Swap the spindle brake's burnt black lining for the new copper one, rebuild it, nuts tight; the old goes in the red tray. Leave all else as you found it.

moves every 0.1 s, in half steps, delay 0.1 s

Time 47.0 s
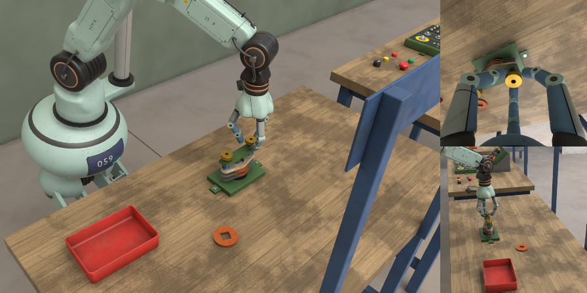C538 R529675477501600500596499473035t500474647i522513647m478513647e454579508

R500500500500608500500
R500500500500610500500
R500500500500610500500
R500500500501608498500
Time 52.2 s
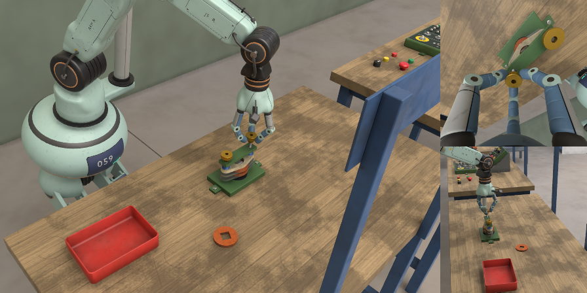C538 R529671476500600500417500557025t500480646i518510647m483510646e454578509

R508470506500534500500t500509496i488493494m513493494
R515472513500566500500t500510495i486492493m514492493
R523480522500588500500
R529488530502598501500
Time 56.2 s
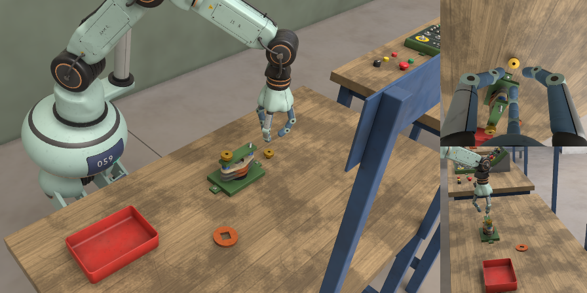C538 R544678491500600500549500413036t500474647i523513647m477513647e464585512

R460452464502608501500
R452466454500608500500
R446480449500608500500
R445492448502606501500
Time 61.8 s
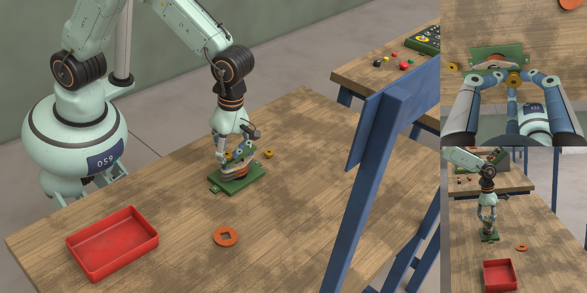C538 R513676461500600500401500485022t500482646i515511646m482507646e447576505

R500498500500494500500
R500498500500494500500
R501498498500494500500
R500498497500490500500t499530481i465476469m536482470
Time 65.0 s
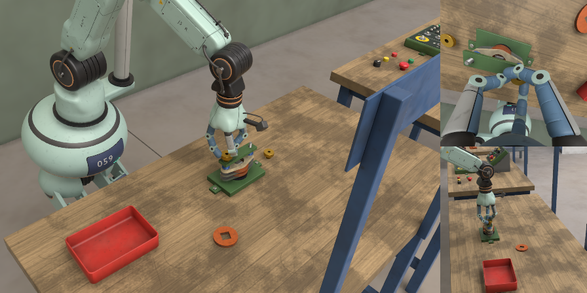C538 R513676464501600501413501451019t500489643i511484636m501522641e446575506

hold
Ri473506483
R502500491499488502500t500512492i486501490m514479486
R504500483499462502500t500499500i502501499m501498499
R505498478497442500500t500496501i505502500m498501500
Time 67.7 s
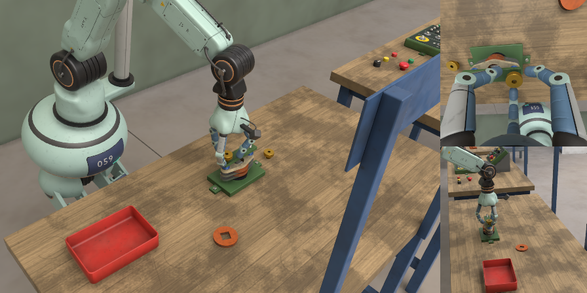C538 R513676462500600500400500493044t500470646i526515646m474515647e447576505

R500500500500558500500t500504500i496498500m504497500
Rt500504500m504497500
Rt500504500i496498500m504497500
Rt500504500i496498500m505498500
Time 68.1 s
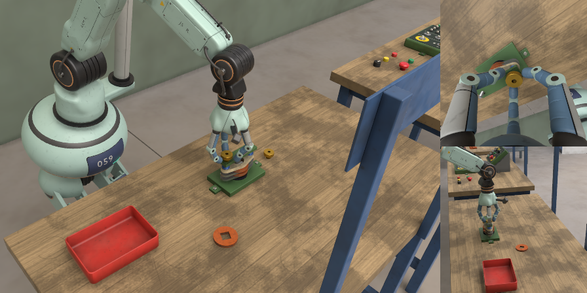C538 R513676462500600500407500536033t500476646i522512646m479512647e447576505

Rt500504500m505498500
R500500500500496500500t500504500i501500500m502499500
R500500500500484500500t500503499i495497498m505497498
R500502500500466500500t500508496i488493494m512493493
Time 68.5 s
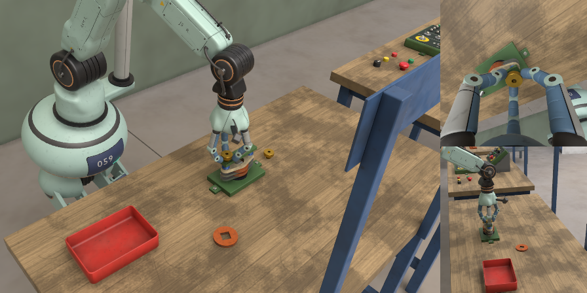C538 R513676462500600500406500534027t500479647i520511647m482510647e447576505

R500502500500446500500t500510495i485491493m515492492
R500500500500430500500m515494493
R500500500500414500500i487491494
R500500500498404499500
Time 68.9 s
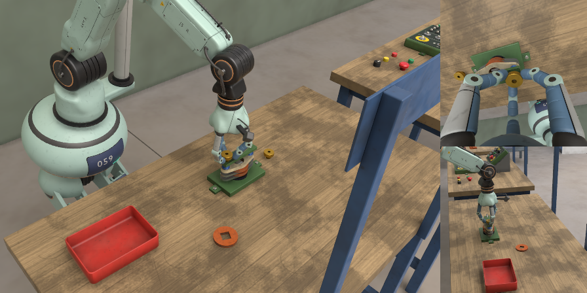C538 R513676462500600500400500497025t500480646i518511646m483508646e447576505

R500498500498398499500i487490493m515495493
R501498498500396500500t500511495i485489492m517494491
R501500498500398500500t500512494i483488490m519493490
R501500498498396499500t500513494i482488490m520492489
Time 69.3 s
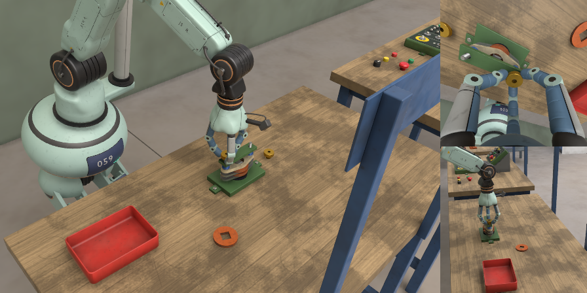C538 R513676462500600500429500430025t500480646i519511646m483509646e447576505

R501498498498396499500
R503498500500396500500
R503500500500398500500
R503498500500398500500m521493489
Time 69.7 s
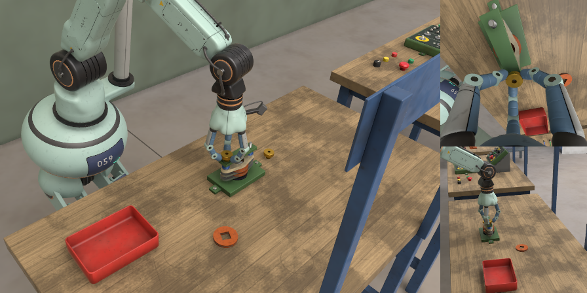C538 R512676462500600500499500400024t500481646i518511646m483508646e447576505

R503498500498396499500
R503500500498396499500
R503498503500398500500
R503498503500396500500i483488490m521495489
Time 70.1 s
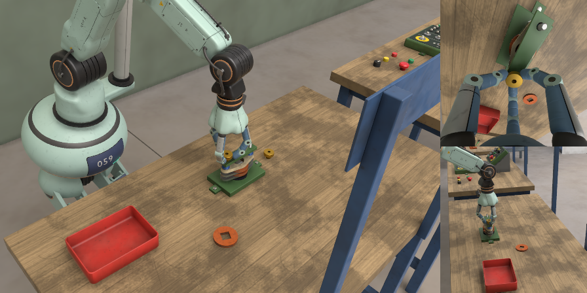C538 R512676462500600500569500428024t500481646i518511646m483508646e447576505

R503500503500398500500
R503498503498398499500
R503498503498398499500
R502500504500398500500
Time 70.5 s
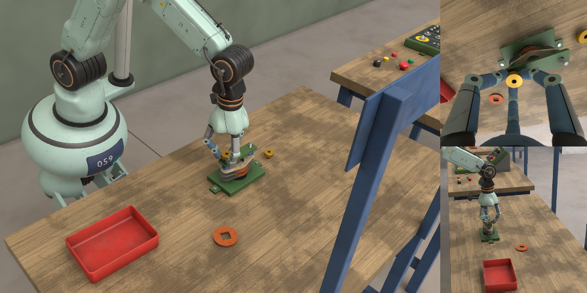C538 R513676461500600500600500497024t500480646i518511646m483508646e447576505

R502500504500396500500
R500498503500396500500
R500498503500398500500
R499500504500396500500
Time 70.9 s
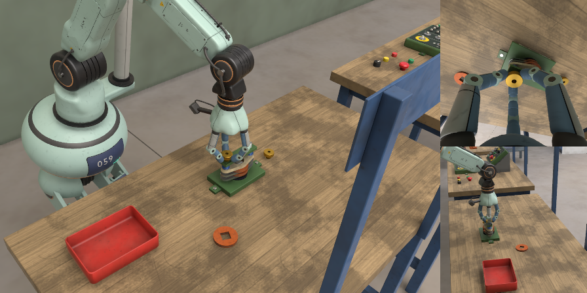C538 R513676461500600500574500568024t500480646i519511646m483509646e447576505

R499498504498396499500
R499498504498396499500
R497500503500398500500m521495490
R499500502500398500500t500509496i487492494m514495494
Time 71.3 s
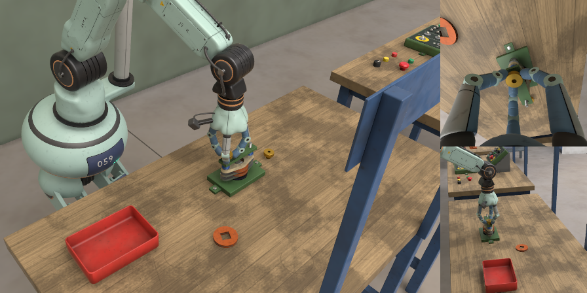C538 R513676462500600500504500600024t500480646i519510646m483509646e447576505

R499498502500398500500t500503499i496497499m505499499
R499498502498418499500t500499500i501500500m499500500
R499500502500494500500t500497500i503501500m497502500
R499500502500570500500
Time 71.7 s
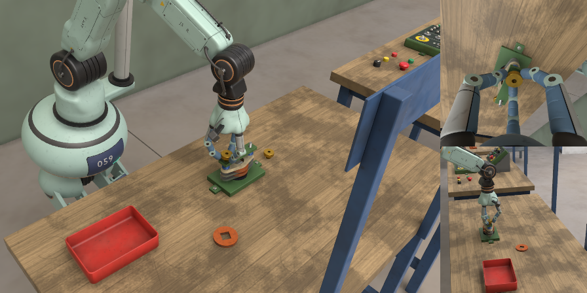C538 R513676462500600500438500578026t500479646i520511647m482509647e447576505

R500500500500604500500
R500500500500610500500i500501500
R500500500502610501500i499500500
R500500500502608501500
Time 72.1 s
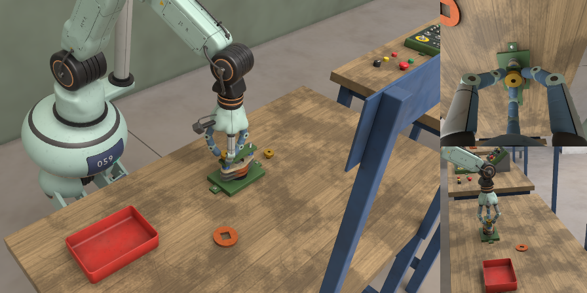C538 R513676462500600500498500600031t500477646i522512646m480511646e447576505

R500500500500610500500
R500500500500608500500
R500500500503610500500
R500500500503610500500
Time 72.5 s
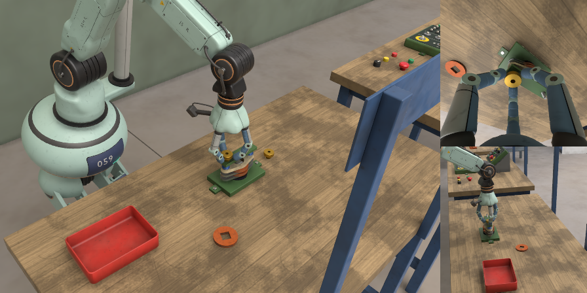C538 R513676462500600499572500569031t500477646i521512646m480511646e447576505

R500500500500608500500
R500500500500610500500t500499500i501500500m499501500
R500500500500610500500
R500500500502610501500
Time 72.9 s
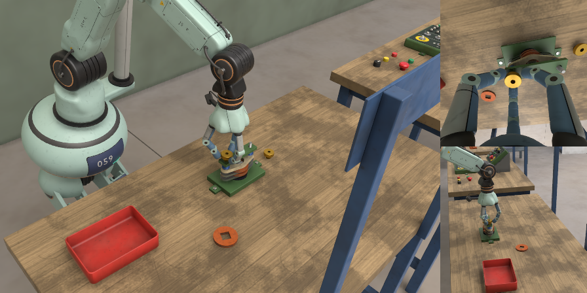C538 R513676462500600500600500494031t500477646i521512646m480511647e447576505

R500500500503610500500i500501500m499501500
R500500500500608500500t500499500i500501500
R500500500500610500500
R500500500500608500500i501500500
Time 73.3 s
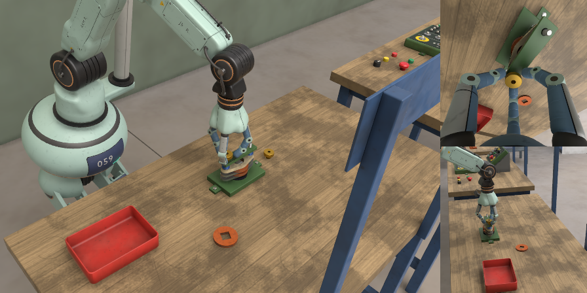C538 R513676462500600500563500423033t500476646i521512646m479512647e447576505

R498500499500608500500
R500500500501610498500
R500500500501610498500
R500500500502608501500
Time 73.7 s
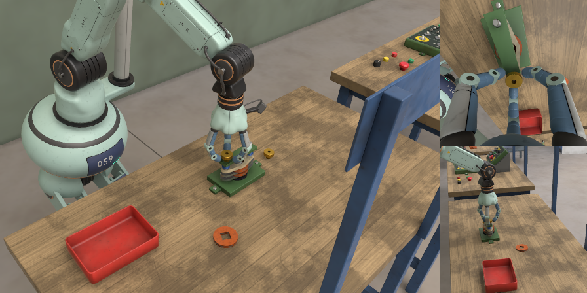C538 R513676462500600500486500401034t500475646i522512646m478512647e447576505

R500500500502608501500
R500500500500610500500t500504500i496498500m504498500
R500500500500610500500
R500500500500598500500i496498500m504498500
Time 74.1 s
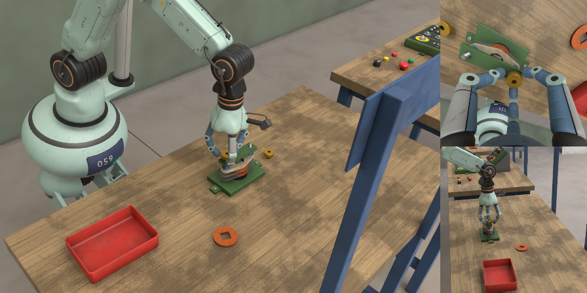C538 R513676462500600500418500443033t500475646i522512646m479512647e447576505

R500500500500558500500t500504500i496498500m504498500
R500500500500518500500t500499501i499500500m501499500
Rt500505498i492496496m508495496
Rt500511495i484492492m515490492
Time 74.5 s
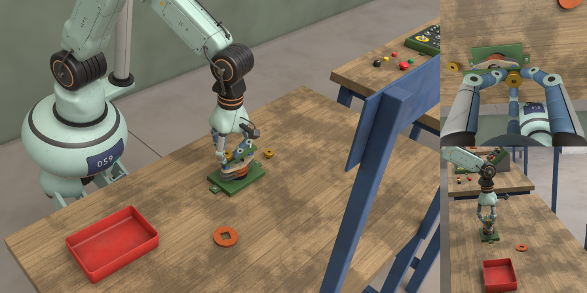C538 R513676462500600500401500486028t500479647i520510647m482511647e447576505

R500500500500490500500t500514493i481490490m518488489
R500500500500450500500t500512494i483492491m516490490
R502498501500410500500t500511495i484493492m515491492
R502498501500394500500t500510496i486492493
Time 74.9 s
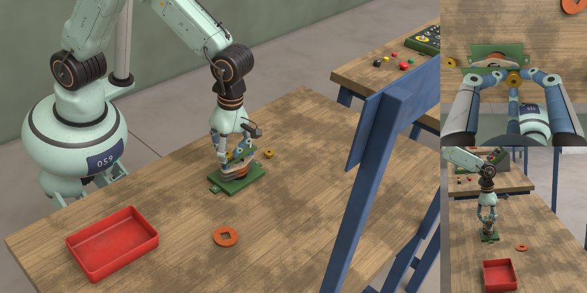C538 R513676462500600500404500471024t500480646i517510646m482509646e447576505

R500498500498390499500i487491493m515493493
R500498500498390499500t500509496i488491494
R500498500500390500500i489491494m515494493
R502498501500392500500
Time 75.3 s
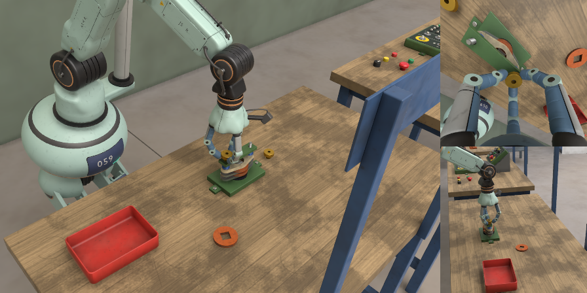C538 R513676462500600500456500410024t500480646i517511646m482509646e447576505

R502498501500392500500
R500498500498392499500
R500498500498390499500
R502498501500390500500
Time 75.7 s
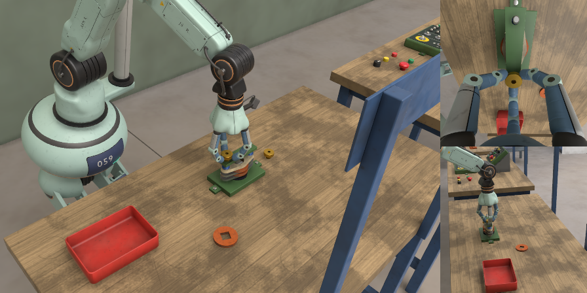C538 R513676462500600500535500407024t500480646i517510646m482509646e447576505

R502500501500392500500
R502498501500392500500
R502498501498390499500
R502500501498390499500
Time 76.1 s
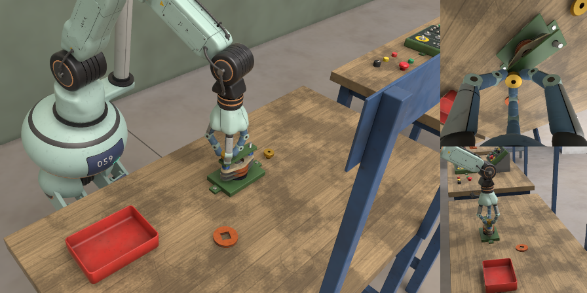C538 R513676462500600500593500462024t500480646i517510646m482509646e447576505

R500498500500390500500
R500498500499390502500
R502500501498392499500
R502498501498390499500
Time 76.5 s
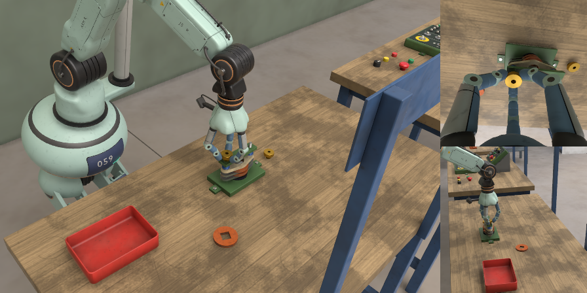C538 R513676462500600500591500542024t500480646i517510646m482509646e447576505

R500498500500390500500i490492494m514495493
R500500500500390500500
R500498500498392499500
R499498502498390499500
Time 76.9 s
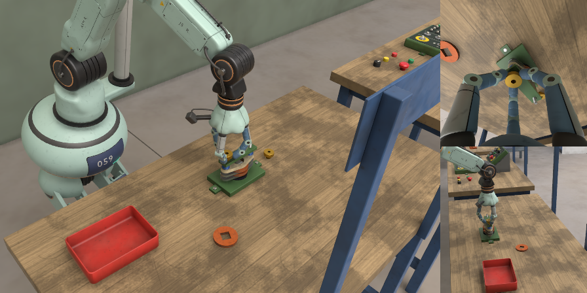C538 R513676462500600500530500595025t500480646i518509646m483510646e447576505

R499498502498390499500t500507497i492494496m510496496
R500498500500392500500t500502499i498498499m503499499
R500498500499412502500t500499500i501501500m499501500
R500500500500490500500t500497500i503502500m497501500
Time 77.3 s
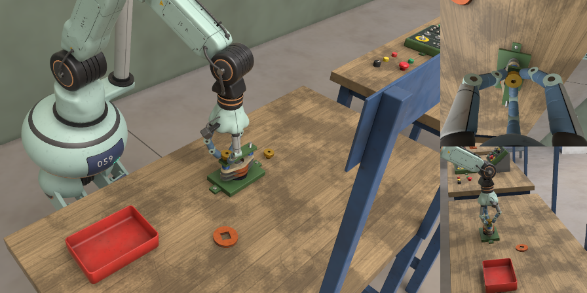C538 R513676462500600500450500587025t500479646i519509646m483510646e447576505

R500500500500570500500i502501500
R500500500500604500500
R500500500500610500500m498501500
R500500500500608500500t500499500i501501500
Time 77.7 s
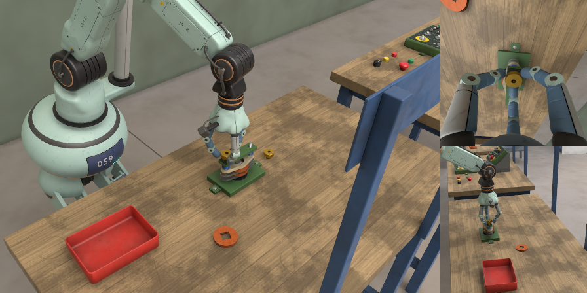C538 R513676462500600500478500598031t500476646i521511646m480511646e447576505

R500500500502610501500
R500500500503608500500m499501500
R500500500500608500500i500501500
R500500500500610500500
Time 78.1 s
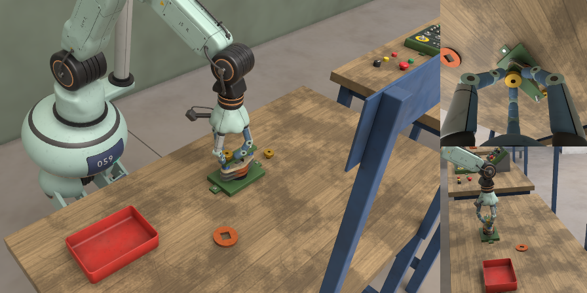C538 R513676462500600500556500583033t500476646i522512646m479512646e447576505

R500500500500608500500t500499500
R500500500502608501500
R500500500503610500500
R500500500501610498500
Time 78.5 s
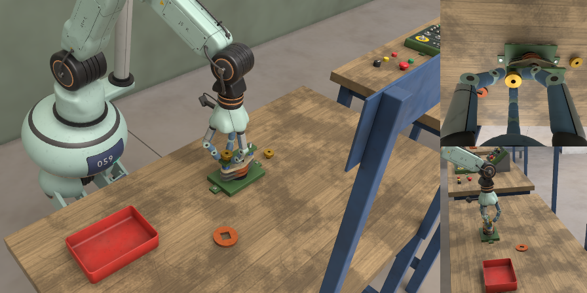C538 R513676462500600500599500515034t500475646i521512646m478512646e447576505

R500500500500610500500
R500500500502610501500
R500500500502608501500
R500500500500608500500
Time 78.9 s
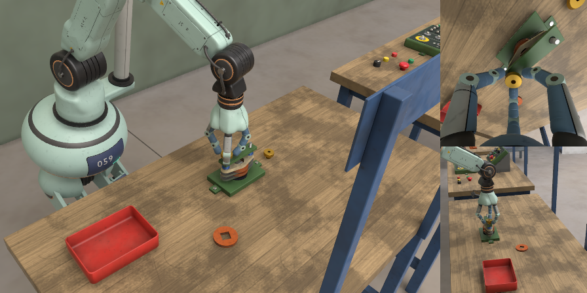C538 R513676462500600500578500437034t500475646i521512646m478512646e447576505

R500500500500608500500
R500500500500610500500
R500500500500610500500
R500500500501608498500
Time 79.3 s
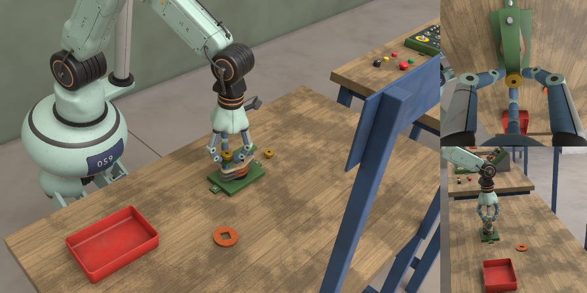C538 R513676462500600500506500400035t500475646i521512646m478512646e447576505

R500500500501608498500
R500500500502610501500
R500500500502608501500t500503500i496498500m504498500
R500500500500608500500
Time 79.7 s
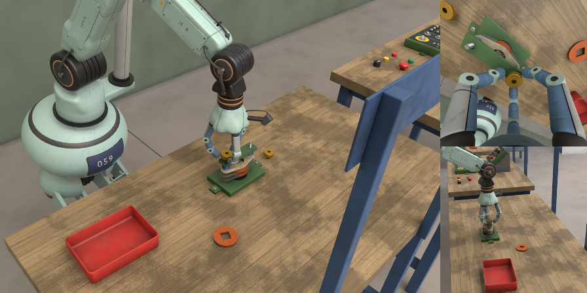C538 R513676462500600500431500428035t500475646i521512646m478512646e447576505

R500500500500598500500t500503500m504498500
R500500500500558500500t500503501i496498500m504498500
Rt500503501i501500500m501500500
R500500500500502500500t500504501i501501500m500499500
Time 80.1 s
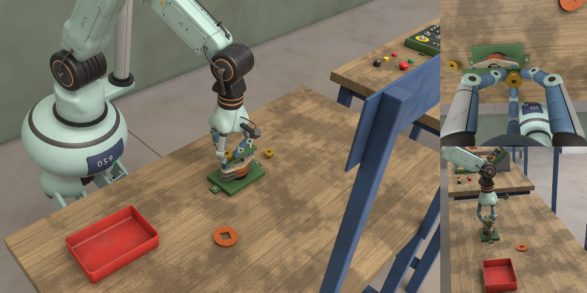C538 R513676462500600500401500485028t500478646i519511647m481511647e447576505

Rt500502499i496498498m504497498
R500500500500490500500t500505497i490495496m509494496
R500500500500450500500
R500500500500410500500t500506497i490495496m510494495
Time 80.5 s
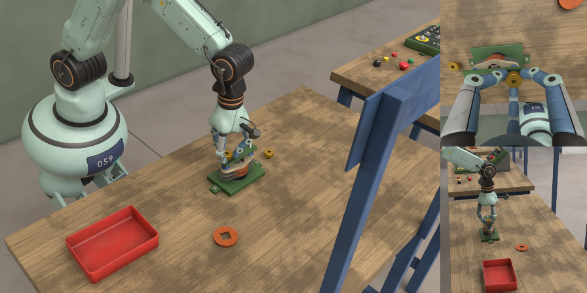C538 R513676462500600500401500484026t500480647i519510646m482511647e447576505

R502500501498394499500t500507497i491494496m511495495
R502500501498390499500i490493495m513494494
R500500500500390500500t500509496i489492494m514494493
R500500500500390500500i487491494m515493493
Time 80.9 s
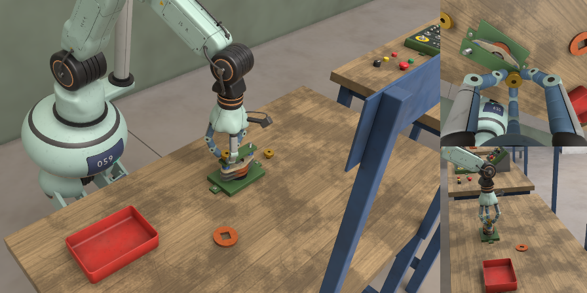C538 R513676462500600500438500422025t500480646i517511646m482510646e447576505

R500498500498390499500
R502498501498392499500i488492494
R502500501500390500500
R500500500499390502500
